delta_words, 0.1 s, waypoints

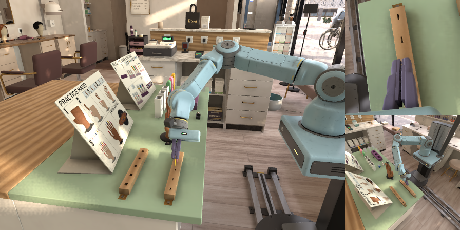R 11 436 665, -11 74 -67, -99 0 16, 1. Base. Camera 514, 0 40 92, 100 0 0

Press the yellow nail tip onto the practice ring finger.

R up 96 away 51 tipaway 0 close 1 B500500500
